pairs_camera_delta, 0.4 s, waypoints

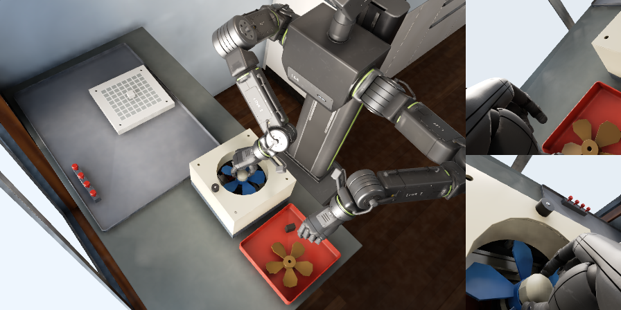R 30 59 1165, -4 52 85, -99 7 -9, 16, tips 14 20 104, 13 59 105, 6 38 52, -8 35 47, -18 35 43. L 200 197 986, -5 53 85, 88 -38 29, 24, tips 12 -14 104, 12 -65 105, 6 -37 62, -8 -34 55, -18 -33 50. Base. Camera 1138, 5 -52 -85

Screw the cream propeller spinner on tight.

R: position x=+0 y=+0 z=+1 rotation rx=+0.6 ry=-5.5 rz=-8.7 grip=+2 thumb thumb_x=+0 thumb_y=-2 thumb_z=+0 index index_x=+0 index_y=+2 index_z=+0 middle middle_x=+0 middle_y=+0 middle_z=+0 ring ring_x=+0 ring_y=+0 ring_z=+0 little little_x=+0 little_y=-1 little_z=+1 | L: position x=+0 y=+0 z=+0 grip=+1 thumb thumb_x=+0 thumb_y=+0 thumb_z=+0 index index_x=+0 index_y=-1 index_z=+0 middle middle_x=+0 middle_y=+0 middle_z=+0 ring ring_x=+0 ring_y=+0 ring_z=+0 little little_x=+0 little_y=+0 little_z=+0 | base forward=+0 left=+0 turn_left=+0.0
